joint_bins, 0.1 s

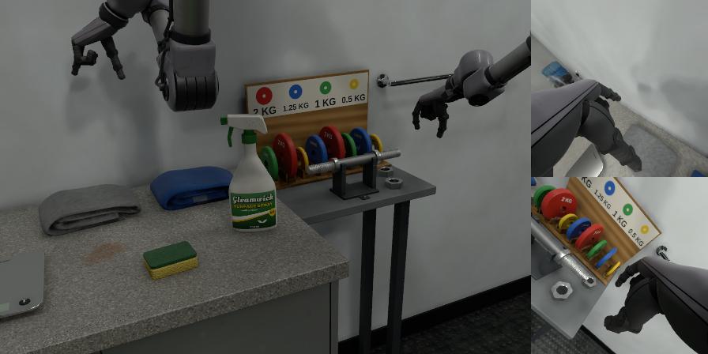R joints -48 41 100 -21 -7 53, 257 -453 157, 16 -10 -98, 98 14 15, 37, tips 15 11 124, 24 81 126, 5 43 74, -11 40 66, -27 38 60. L joints 10 3 113 -32 -96 54, 470 381 368, 13 4 -99, -44 -89 -10, 72, tips 15 12 123, 26 -105 125, 5 -43 74, -11 -40 66, -27 -38 60. Torso joints 774. Base. Camera -740 446 529, 86 -35 -36, -39 -92 -5

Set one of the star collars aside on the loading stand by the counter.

126 128 123 131 144 110 98 128 128 128 128 128 128 128 128 128 128 128 128 128 128 128 128 128 128 128 128 128 190 128 128 128 128 128 128 128 128 128 128 128 128 128 128 128 128 128 128 128
